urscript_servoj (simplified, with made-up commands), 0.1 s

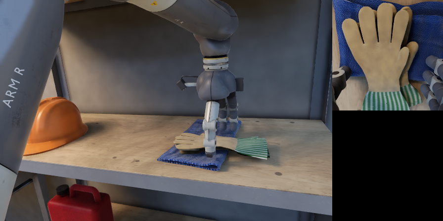R joints -1 28 -20 80 -15 86 -40, 647 -134 51, 2 0 -100, 100 -8 2, 135, tips 0 -80 176, 30 78 178, 0 78 178, -30 79 178. Torso joints 785. Camera 57 -213 299, 90 34 -28, 33 -94 -8
servoj([-0.0176, 0.4812, -0.3505, 1.3984, -0.2662, 1.5093, -0.7001])
rq_move(28)
set_thumb([0.000, -0.080, 0.176])
set_index([0.030, 0.078, 0.178])
set_middle([0.000, 0.078, 0.178])
set_ring([-0.030, 0.079, 0.178])
set_torso([0.785])

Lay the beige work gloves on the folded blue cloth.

servoj([-0.0188, 0.4948, -0.3467, 1.4148, -0.2528, 1.4813, -0.6839])
set_thumb([0.000, -0.081, 0.176])
set_index([0.030, 0.078, 0.179])
set_ring([-0.030, 0.078, 0.178])
